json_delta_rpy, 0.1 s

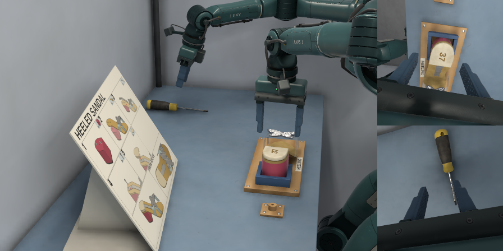R 641 -115 113, 28 0 -96, 3 -100 1, 46. L 292 281 148, 1 0 -100, 100 -6 1, 76. Base. Camera 160 1526 683, 25 -89 -39, -96 -26 -2

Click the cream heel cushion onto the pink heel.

{"right": {"position": {"x": -4.5, "y": 5.0, "z": 7.6}}, "left": {"position": {"x": -3.7, "y": 8.9, "z": 11.4}}}
